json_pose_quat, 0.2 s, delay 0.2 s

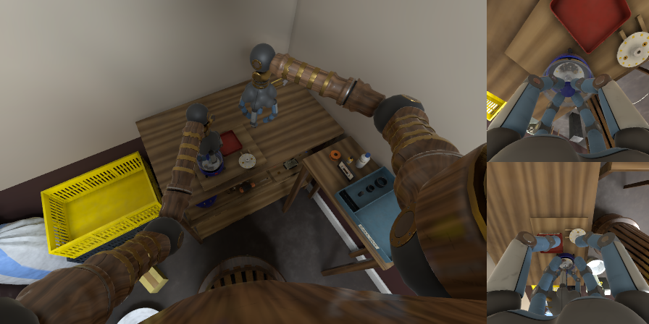R 709 -203 265, 1 0 -100, -87 49 0, 48, tips 0 -34 179, 33 0 179, 0 33 179, -33 0 179. L 661 30 107, 0 0 -100, 31 -95 0, 24, tips 0 22 178, 22 0 178, 0 -23 178, -22 1 177. Camera 103 -16 1009, 48 -10 -87, -20 -98 0
{"right": {"position": [0.709, -0.203, 0.265], "rotation": [0.003, -0.506, 0.863, 0.000], "gripper": 0.048, "thumb": [0.000, -0.034, 0.179], "index": [0.033, 0.000, 0.179], "middle": [0.000, 0.033, 0.179], "ring": [-0.033, 0.000, 0.179]}, "left": {"position": [0.661, 0.030, 0.107], "rotation": [0.002, 0.987, 0.158, 0.001], "gripper": 0.024, "thumb": [0.000, 0.022, 0.178], "index": [0.022, 0.000, 0.178], "middle": [0.000, -0.023, 0.178], "ring": [-0.022, 0.001, 0.177]}}

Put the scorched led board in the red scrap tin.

{"right": {"position": [0.696, -0.143, 0.228], "rotation": [0.003, -0.506, 0.863, -0.001], "index": [0.034, 0.000, 0.179], "middle": [0.000, 0.034, 0.179], "ring": [-0.034, 0.000, 0.179]}, "left": {"position": [0.705, 0.077, 0.129], "rotation": [0.001, 0.987, 0.158, 0.000], "gripper": 0.009, "thumb": [0.000, 0.009, 0.172], "index": [0.005, 0.000, 0.169], "middle": [0.000, -0.004, 0.169], "ring": [-0.007, 0.001, 0.169]}}
